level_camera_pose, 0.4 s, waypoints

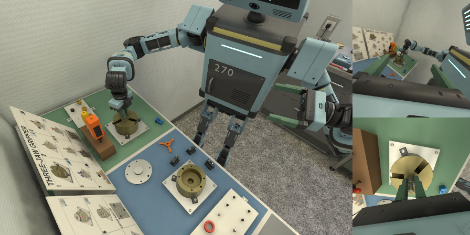R -221 664 621, 0 100 -1, 43 1 90, 17. L 319 352 407, -92 7 39, 37 -23 90, 110. Base. Camera 771, 4 73 68, 100 -5 0
R445666405500600499543501590017 L580588352408507539537477590110 B500500500

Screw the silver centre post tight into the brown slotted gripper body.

R445666406500600499597500523010
